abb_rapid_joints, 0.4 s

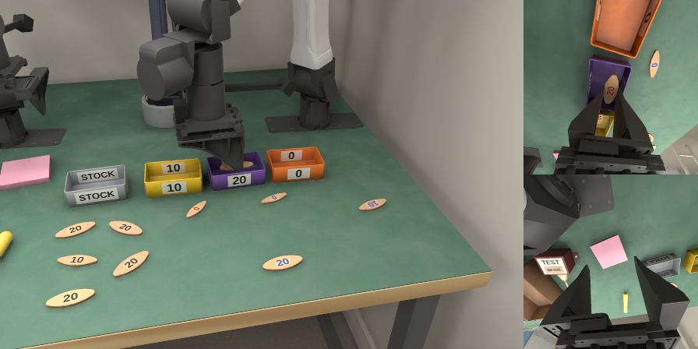R joints 26 -24 126 78 89 26, 164 -226 109, -1 1 -100, 0 100 1, 75. L joints 49 8 115 57 91 -35, 253 123 39, 2 1 -100, 99 10 2, 22. Camera 882 70 432, -82 12 -55, 14 99 1
T_ROB_R: MoveAbsJ [25.8,-23.7,126.1,77.7,89.1,25.6], vmax, fine, tool0;
T_ROB_R: g_MoveTo 75.0;
T_ROB_L: MoveAbsJ [48.9,8.1,115.0,56.7,91.3,-35.1], vmax, fine, tool0;
T_ROB_L: g_MoveTo 21.6;

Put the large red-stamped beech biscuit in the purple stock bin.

T_ROB_L: MoveAbsJ [49.0,10.1,117.8,52.9,91.3,-35.1], vmax, fine, tool0;
T_ROB_L: g_MoveTo 36.6;
